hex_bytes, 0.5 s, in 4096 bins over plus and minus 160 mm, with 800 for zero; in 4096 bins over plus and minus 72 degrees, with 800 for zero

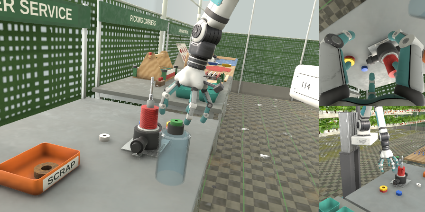R 93 232 791, -18 98 2, -97 -18 14, 125, tips 0 -72 147, 67 -22 147, 41 56 147, -41 56 146, -67 -22 147. Base. Camera 353, 2 27 96, 100 -9 0

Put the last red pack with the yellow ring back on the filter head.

2C28B48C28B37F88106D880089B80373883980277975680287D74B8028C9847802800800800
